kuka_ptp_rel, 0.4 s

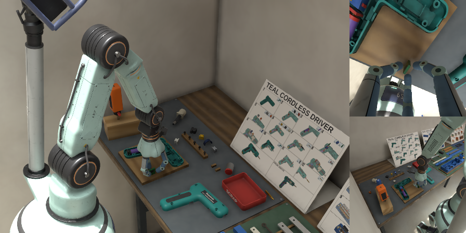R joints -12 8 143 -4 20 106, 264 65 42, 1 1 -100, 0 -100 -1, 26, tips 0 -21 147, 18 11 147, -18 11 146. Torso joints 256. Base. Camera -339 -1124 1263, 41 69 -59, 86 -51 0

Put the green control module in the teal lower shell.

PTP_REL {A1 -0.02, A2 0.12, A3 -0.02, A4 -0.03, A5 -0.09, A6 0.05}
GRIP(8.1)
SET_thumb({thumb_x 0.0, thumb_y 8.9, thumb_z 0.0})
SET_index({index_x -8.1, index_y -5.0, index_z 0.0})
SET_middle({middle_x 7.8, middle_y -5.0, middle_z -0.5})
